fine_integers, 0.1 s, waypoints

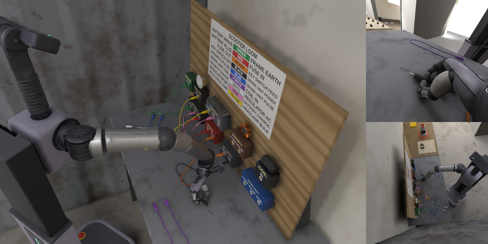R 309 -511 -1, -28 -52 -81, -92 39 7, 5, tips 15 25 89, 15 47 92, 5 36 62, -9 33 55. Base. Camera -340 -833 1062, 64 41 -65, 54 -84 0
30930,-51111,-103,14334,-21135,3840,453,1481,2453,8946,1540,4691,9203,509,3640,6184,-887,3348,5548,0,0,0

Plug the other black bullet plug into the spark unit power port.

30930,-51111,897,14452,-21036,3941,0,1583,3772,8498,1794,3632,8486,512,3643,5800,-830,3348,5291,-1,7,5
